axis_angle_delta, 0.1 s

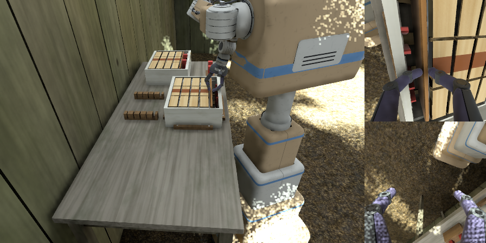R 340 -310 236, 0 0 -100, -30 95 0, 111, tips 0 -64 147, 0 63 147. L 359 149 125, 10 26 -96, 36 89 28, 10, tips 0 14 146, 0 -13 146. Base. Camera -682 622 728, 78 -22 -58, -30 -95 -4

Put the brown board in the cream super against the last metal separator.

right position: 0.0 0.1 0.0; rotation: -0.65 0.75 0.08 0.1; gripper: 11.0; thumb: 0.0 0.0 0.0; index: 0.0 0.0 0.0
left position: 0.3 0.5 0.0; rotation: 0.97 -0.25 0.00 1.5; gripper: 1.2; thumb: 0.0 0.0 0.0; index: 0.0 -0.1 0.1
base: 0.0 0.0 0.0
